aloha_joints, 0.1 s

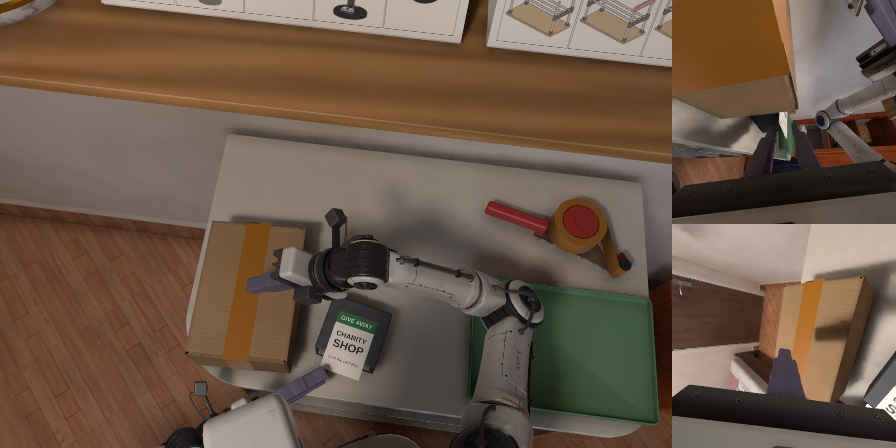R joints 50 39 -39 124 71 -78 94, 457 -42 201, 34 63 -70, -33 -61 -72, 0. L joints 41 46 -92 123 81 2 49, 287 -91 84, 14 -98 -15, 2 -15 99, 30. Torso joints 303. Base. Camera 117 -50 1239, 35 -15 -92, -37 -93 1
[0.716, 0.800, -1.604, 2.153, 1.418, 0.036, 0.862, 0.23, 0.867, 0.686, -0.683, 2.170, 1.233, -1.363, 1.644, 0.00, 0.303, 0.000, 0.000, 0.000]

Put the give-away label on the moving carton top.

[0.539, 0.726, -1.408, 2.115, 1.273, -0.101, 0.936, 0.23, 0.866, 0.686, -0.683, 2.169, 1.232, -1.362, 1.643, 0.00, 0.304, 0.000, 0.000, 0.000]
